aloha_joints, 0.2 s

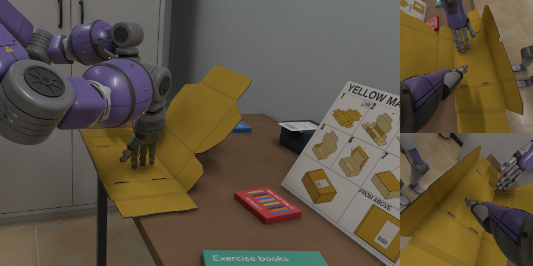R joints 63 39 -54 97 58 -76 -48, 474 -156 785, 13 -36 -92, 5 93 -36, 30, tips 55 104 74, 28 142 98, 4 157 98, -17 145 98. L joints 64 26 -41 96 48 -102 -21, 465 142 842, -22 45 -87, -39 77 50, 28, tips 56 -104 74, 28 -143 98, 4 -151 106, -18 -144 99. Torso joints 439. Base. Camera 233 -993 1172, 37 88 -31, 93 -36 8
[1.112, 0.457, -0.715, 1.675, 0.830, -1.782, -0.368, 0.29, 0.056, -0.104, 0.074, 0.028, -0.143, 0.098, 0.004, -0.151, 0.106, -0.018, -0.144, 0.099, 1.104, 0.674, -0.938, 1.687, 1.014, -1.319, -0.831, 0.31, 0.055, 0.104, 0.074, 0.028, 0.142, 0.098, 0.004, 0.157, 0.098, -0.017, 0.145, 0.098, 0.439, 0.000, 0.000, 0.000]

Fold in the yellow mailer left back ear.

[1.130, 0.446, -0.711, 1.694, 0.840, -1.813, -0.351, 0.27, 0.056, -0.104, 0.074, 0.027, -0.144, 0.097, 0.004, -0.150, 0.106, -0.018, -0.145, 0.098, 1.115, 0.661, -0.966, 1.670, 0.975, -1.354, -0.818, 0.16, 0.056, 0.104, 0.075, 0.028, 0.141, 0.100, 0.009, 0.140, 0.114, -0.017, 0.145, 0.098, 0.439, 0.000, 0.000, 0.000]
